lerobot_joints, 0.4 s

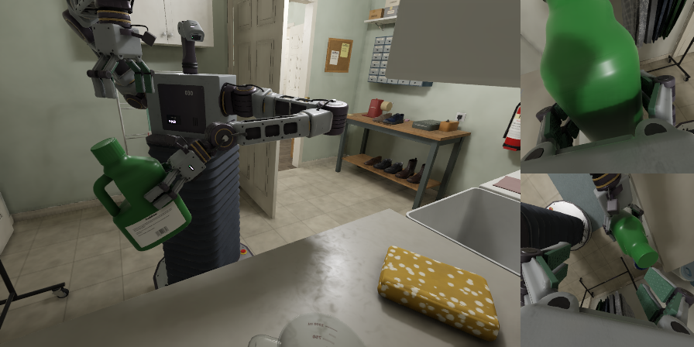R joints 139 -3 -116 65 -35 92 148, 509 106 1286, -1 0 -100, 100 -2 -1, 112. L joints 73 79 -80 128 78 -31 8, 556 172 1054, 59 -59 -55, -71 -71 1, 91. Torso joints 351. Camera 1041 597 1364, -89 -25 -39, -28 96 3
{"right_j1.pos": 138.6, "right_j2.pos": -3.1, "right_j3.pos": -115.7, "right_j4.pos": 64.9, "right_j5.pos": -35.1, "right_j6.pos": 92.1, "right_j7.pos": 148.2, "right_grip.pos": 100, "left_j1.pos": 73.5, "left_j2.pos": 78.7, "left_j3.pos": -79.8, "left_j4.pos": 127.9, "left_j5.pos": 77.8, "left_j6.pos": -31.0, "left_j7.pos": 7.9, "left_grip.pos": 81, "t1.pos": 350.7}

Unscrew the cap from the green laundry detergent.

{"right_j1.pos": 130.2, "right_j2.pos": -12.4, "right_j3.pos": -120.2, "right_j4.pos": 47.8, "right_j5.pos": -36.6, "right_j6.pos": 92.9, "right_j7.pos": 152.1, "right_grip.pos": 100, "left_j1.pos": 73.6, "left_j2.pos": 75.7, "left_j3.pos": -79.3, "left_j4.pos": 127.9, "left_j5.pos": 73.3, "left_j6.pos": -31.9, "left_j7.pos": 13.1, "left_grip.pos": 72, "t1.pos": 351.0}
